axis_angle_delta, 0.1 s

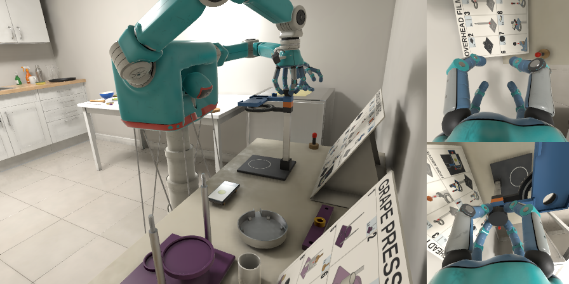R 458 -26 294, 1 1 -100, -44 90 0, 31, tips 0 -22 123, 23 0 123, 0 22 123, -22 0 123. L 514 266 272, 65 -48 -59, -76 -49 -43, 56, tips 0 34 123, 35 0 123, 0 -35 123, -35 0 123. Base. Camera 579 -917 441, -39 86 -34, 92 39 -6

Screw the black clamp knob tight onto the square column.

right position: 0.0 0.0 0.0; gripper: 1.2; thumb: 0.0 1.4 -0.8; index: -2.2 0.0 -1.2; middle: 0.0 -2.2 -1.2; ring: 2.2 0.0 -1.2
left gripper: 5.6; thumb: 0.0 -0.1 0.0; index: 0.0 0.0 0.0; middle: 0.0 0.0 0.0; ring: 0.0 0.0 0.0
base: 0.0 0.0 0.0
